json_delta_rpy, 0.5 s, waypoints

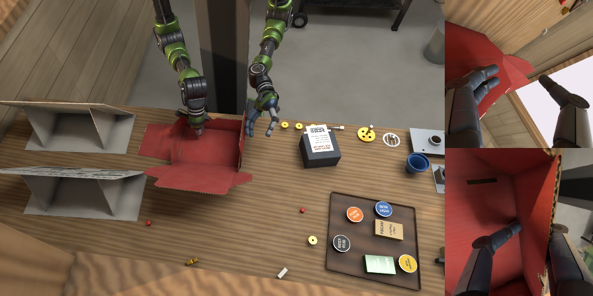R 442 -47 17, -30 2 -95, -95 7 30, 0, tips 0 -4 143, 12 10 146, -12 9 146. L 539 178 141, 92 -19 -34, 36 73 57, 66, tips 0 42 145, 12 -41 146, -12 -41 147. Base. Camera 1144 141 1057, -50 -8 -86, -8 100 -4

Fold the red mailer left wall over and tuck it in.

{"right": {"position": {"x": -2.0, "y": -0.7, "z": -6.5}, "rotation": {"roll": 0.0, "pitch": 4.4, "yaw": 0.0}, "thumb": {"thumb_x": 0.0, "thumb_y": 18.5, "thumb_z": -9.3}, "index": {"index_x": 0.0, "index_y": -17.6, "index_z": -7.9}, "middle": {"middle_x": 0.0, "middle_y": -18.5, "middle_z": -9.1}}, "left": {"position": {"x": 3.6, "y": -9.0, "z": -8.3}, "rotation": {"roll": -11.5, "pitch": 1.1, "yaw": 0.7}, "grip": 0.52, "thumb": {"thumb_x": 0.0, "thumb_y": 0.4, "thumb_z": 0.0}, "index": {"index_x": 0.0, "index_y": 0.4, "index_z": 0.0}, "middle": {"middle_x": 0.0, "middle_y": -0.5, "middle_z": 0.0}}, "base": {"forward": -0.1, "left": 0.0, "turn_left": 0.0}}
